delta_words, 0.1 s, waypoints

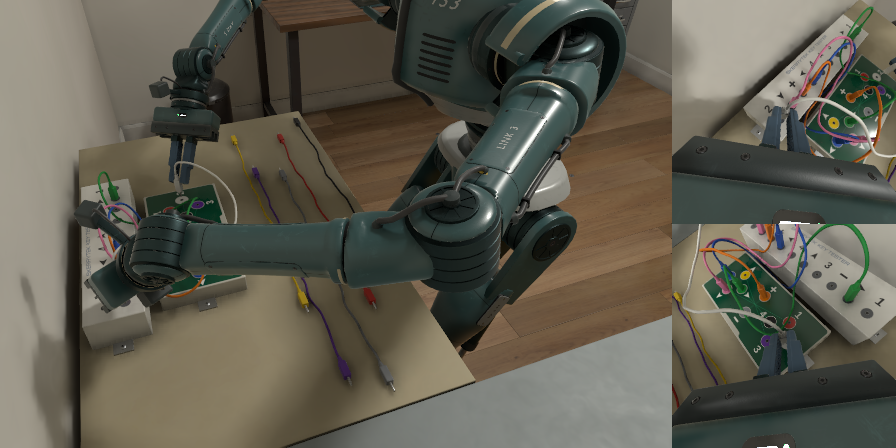R -285 559 812, -11 71 -70, -99 0 16, 10. L -297 537 524, -54 71 45, 63 0 77, 10. Base. Camera 634, 0 64 77, 100 1 0

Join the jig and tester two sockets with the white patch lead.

R down 1 tipaway 0 close 10 L down 1 tipaway 0 close 10 B500500500
